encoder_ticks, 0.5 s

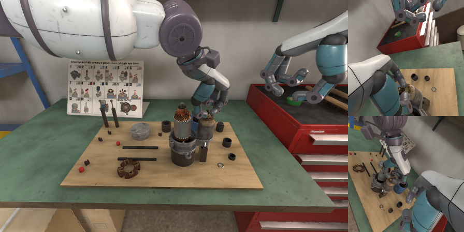R joints 4 110 58 127 106 -65 23, 571 -239 296, 0 0 -100, 84 54 0, 7, tips 24 39 134, 26 78 136, 9 54 93. L joints 152 31 -103 112 94 -54 31, 653 -88 199, -1 7 -100, -61 79 6, 2, tips 24 -42 133, 27 -75 135, 9 -53 82. Torso joints 324. Base. Camera 257 2 437, 86 2 -52, 2 -100 0
2096,3301,2711,3490,3256,1307,2315,7,24,39,134,26,78,136,9,54,93,3780,2395,880,3325,3121,1430,2406,2,24,-42,133,27,-75,135,9,-53,82,324,0,0,2048

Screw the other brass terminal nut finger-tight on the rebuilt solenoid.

2096,3302,2710,3490,3256,1307,2316,7,24,39,134,26,78,136,9,54,93,3766,2399,893,3317,3143,1434,2342,0,24,-46,133,27,-71,136,9,-54,93,324,0,0,2048
